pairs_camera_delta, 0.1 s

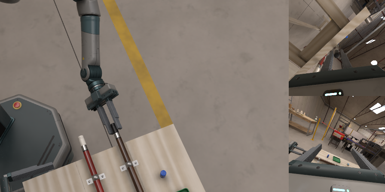R -255 254 1118, 94 -27 23, 35 67 -66, 128. L -113 125 1507, 40 84 -37, 77 -52 -36, 29. Camera 1444, 2 -41 -91

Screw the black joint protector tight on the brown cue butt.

R: position x=+0 y=+0 z=+0 rotation rx=+0.0 ry=+0.0 rz=+0.0 | L: position x=+0 y=+1 z=+1 rotation rx=-13.0 ry=-28.6 rz=+12.6 grip=-14
